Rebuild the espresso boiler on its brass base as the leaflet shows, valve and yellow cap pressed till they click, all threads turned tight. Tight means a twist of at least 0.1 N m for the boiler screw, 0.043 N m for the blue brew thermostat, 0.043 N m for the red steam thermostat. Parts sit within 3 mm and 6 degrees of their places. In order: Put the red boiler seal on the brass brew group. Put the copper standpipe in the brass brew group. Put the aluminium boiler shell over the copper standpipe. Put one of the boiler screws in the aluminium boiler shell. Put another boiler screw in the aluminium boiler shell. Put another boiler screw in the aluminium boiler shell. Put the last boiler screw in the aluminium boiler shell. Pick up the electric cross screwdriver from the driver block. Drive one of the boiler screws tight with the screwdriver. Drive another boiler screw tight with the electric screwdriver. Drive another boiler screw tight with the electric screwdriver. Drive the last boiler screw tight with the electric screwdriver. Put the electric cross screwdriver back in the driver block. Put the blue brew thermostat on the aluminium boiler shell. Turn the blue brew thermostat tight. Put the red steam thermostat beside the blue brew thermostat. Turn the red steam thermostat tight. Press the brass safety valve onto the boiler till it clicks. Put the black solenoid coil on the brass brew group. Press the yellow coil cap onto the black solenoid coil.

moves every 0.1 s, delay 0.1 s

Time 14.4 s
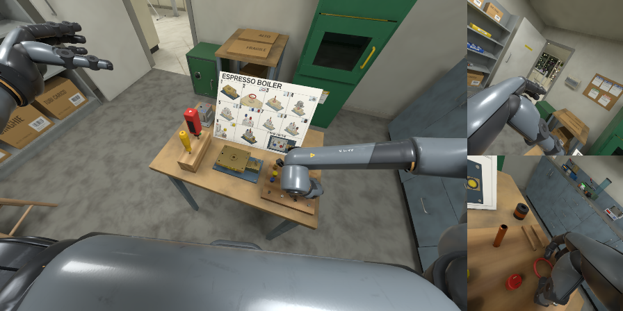C557 R566650304499600500598500521020t517521607i526571608m506544570r487540562e611554280 L426536338563527573570521432096t517513622i529394623m506393625r482393621e386595231 E505556

Rr500501499
R500498500
R498489501
R495478503499499500500
R488468507500497500500
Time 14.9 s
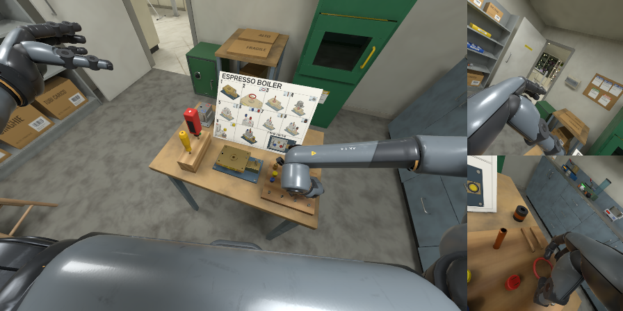C557 R565647304499600500598501521020t517521608i526572609m506544568r487541561e611552279 L426536338563527573570521432096t517513622i529394623m506393625r482393621e386595231 E505556

R480461511500496500500m500501499r500500499
R474457515500494499500t500504499
R469458518500492499500m500500499
R463464521500491500500m500500499
R457472524499491500500r500500499e470490527
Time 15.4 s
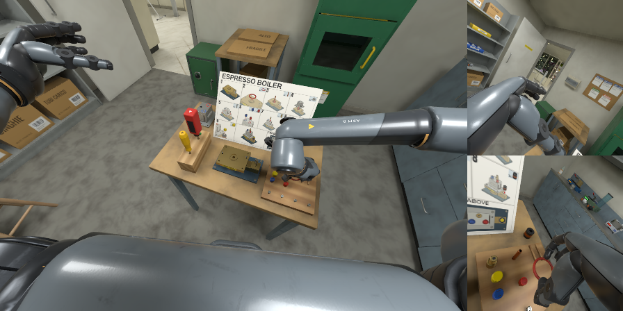C557 R552625312500600500595500532021t517520608i526572609m506544567r487541560e607544284 L426536338563527573570521432096t517513622i529394623m506393625r482393621e386595231 E505556

R453483526499491500500e461488531
R450493528500491500500e457492530
R450500528501490500500
R450504528501490500500
R452510527500491501500
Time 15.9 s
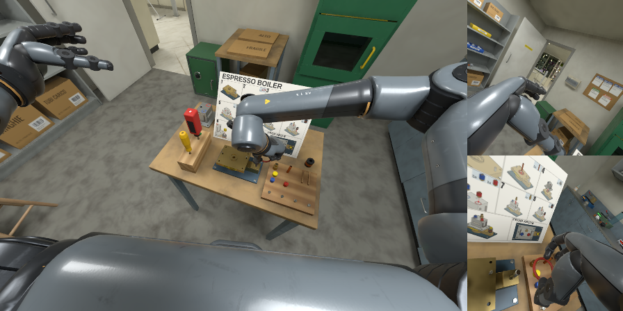C557 R525619326501600499587500549021t517520608i526572609m506544567r487541559e587540300 L426537338563527573570521432096t517513622i529394623m506393625r482393621e386595231 E505556

R454516525500492501500
R460522522501493501500
R468526518501494501500
R477526513501495501500
R485524509
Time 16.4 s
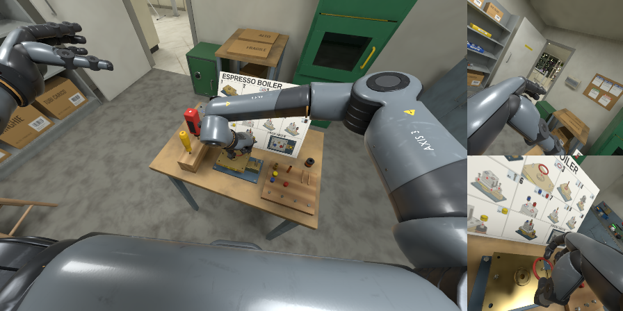C557 R503630338500600498580501560021t517520608i526572609m506544567r487541559e565548307 L426537338563527573570521432096t517513622i529394623m506393625r482393621e386595231 E505556

R493521505501499500500t501504499r500500501
R498516502
R501508500
R501502499
hold
